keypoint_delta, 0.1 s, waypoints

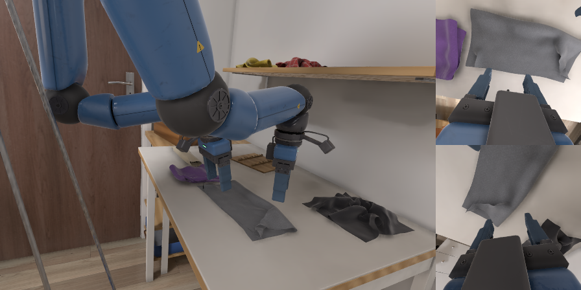R 181 256 587, 1 100 2, 35 -2 93, 70. L 24 266 644, 21 97 12, 48 1 -88, 70. Base. Camera 336, 2 25 97, 100 -8 0

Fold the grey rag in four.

R497504517517500493484501502 L506504496497501496498501497 B500500500
